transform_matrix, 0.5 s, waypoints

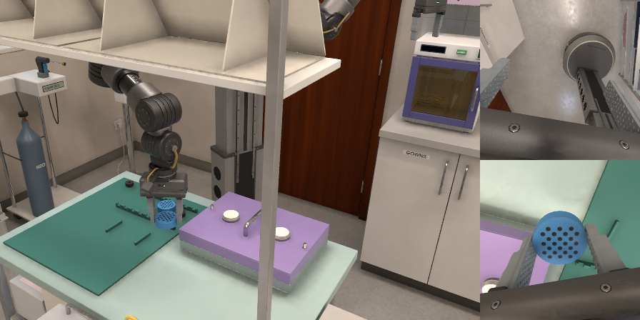R 423 -582 139, 0 -1 -100, -58 -81 1, 57. L 400 411 511, 0 0 -100, 0 -100 0, 110. Base. Camera 1314 -957 760, -75 50 -43, 56 83 1
right matrix: 0.812 -0.584 -0.001 0.423 -0.584 -0.812 -0.006 -0.582 0.003 0.006 -1.000 0.139; gripper: 0.057
left matrix: 1.000 0.001 -0.001 0.400 0.001 -1.000 0.000 0.411 -0.001 0.000 -1.000 0.511; gripper: 0.110
base: 0.000 0.000 0.000

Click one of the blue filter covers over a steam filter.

right matrix: 0.812 -0.584 -0.001 0.524 -0.584 -0.812 0.004 -0.401 -0.003 -0.002 -1.000 0.139; gripper: 0.048
left matrix: 1.000 0.001 0.000 0.400 0.001 -1.000 0.000 0.411 0.000 0.000 -1.000 0.511
